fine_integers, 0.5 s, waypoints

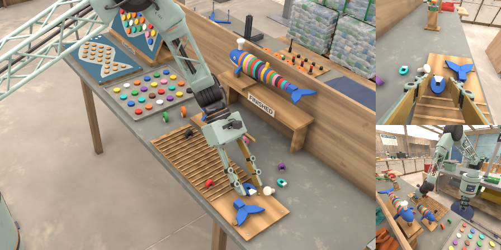R 556 -717 30, -35 -61 -71, -87 49 0, 59. Base. Camera -346 -917 1027, 70 33 -63, 43 -90 0
55638,-71709,2965,12201,-20895,5008,5942,0,0,0

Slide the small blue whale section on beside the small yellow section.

55628,-71705,2980,12200,-20901,5004,2987,3,2,4
